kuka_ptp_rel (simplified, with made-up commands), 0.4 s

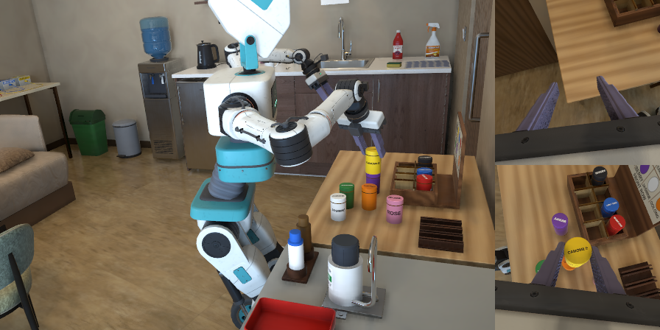R joints 89 61 -76 124 -88 68 9, 449 -132 994, 32 45 -83, 82 -57 0, 46. L joints 56 120 -50 132 -70 51 -3, 371 395 1010, 54 -20 -82, -34 -94 0, 70. Torso joints 323. Base. Camera 262 -1450 1459, -14 93 -35, 99 12 -8

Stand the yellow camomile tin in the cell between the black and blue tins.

R: PTP_REL {A1 2.59, A2 -17.43, A3 -0.89, A4 -13.38, A5 -4.77, A6 2.39, A7 6.88}
R: GRIP(36.4)
